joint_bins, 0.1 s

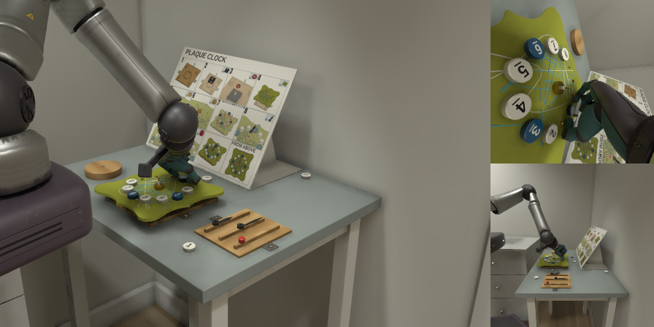R joints -40 63 -45 115 -50 -67 -6, 538 104 35, 56 -9 -83, 14 99 -1, 22, tips 16 21 107, 17 71 108, 7 44 68, -10 41 60, -22 41 54. Torso joints 712. Base. Camera -264 -646 507, 75 55 -37, 59 -81 2

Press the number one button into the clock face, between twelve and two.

126 127 126 129 127 127 130 54 128 128 128 128 128 128 128 127 129 128 128 128 128 128 128 128 128 128 128
